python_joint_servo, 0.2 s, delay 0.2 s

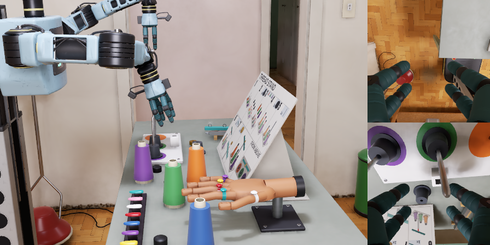R joints 90 24 -100 109 66 -82 6, 459 -32 118, 34 -4 -94, 11 99 0, 51, tips 19 -34 131, 19 34 131, -19 34 131, -19 -34 131. L joints 138 79 -116 101 -78 109 -68, 408 421 310, 0 0 -100, 0 -100 0, 50, tips 19 33 131, 19 -33 131, -19 -33 131, -19 33 131. Torso joints 675. Base. Camera 443 -1504 510, 5 96 -27, 100 -6 -3
right.servo_j([1.569, 0.413, -1.746, 1.907, 1.157, -1.433, 0.096])
right.gripper.move(0.051)
right.move_thumb(0.019, -0.034, 0.131)
right.move_index(0.019, 0.034, 0.131)
right.move_middle(-0.019, 0.034, 0.131)
right.move_ring(-0.019, -0.034, 0.131)
left.servo_j([2.401, 1.387, -2.030, 1.770, -1.358, 1.895, -1.186])
left.gripper.move(0.050)
left.move_thumb(0.019, 0.033, 0.131)
left.move_index(0.019, -0.033, 0.131)
left.move_middle(-0.019, -0.033, 0.131)
left.move_ring(-0.019, 0.033, 0.131)
torso.move(0.675)
base.move(0.000, 0.000, 0.000)

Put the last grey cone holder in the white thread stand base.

right.servo_j([1.521, 0.422, -1.771, 1.646, 1.146, -1.296, -0.133])
right.gripper.move(0.052)
right.move_middle(-0.019, 0.035, 0.131)
right.move_ring(-0.019, -0.035, 0.131)
left.servo_j([2.402, 1.389, -2.029, 1.771, -1.358, 1.896, -1.186])
left.move_ring(-0.019, 0.032, 0.131)
